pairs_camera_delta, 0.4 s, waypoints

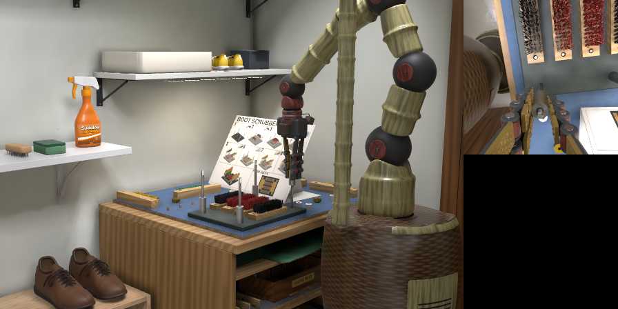R 196 59 2034, 1 99 16, -67 -11 74, 20. Base. Camera 541, 1 -99 -17

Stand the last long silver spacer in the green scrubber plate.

position x=+0 y=+56 z=+9 rotation rx=+0.2 ry=+0.0 rz=+0.2 grip=-8 | base forward=+0 left=+0 turn_left=+0.0
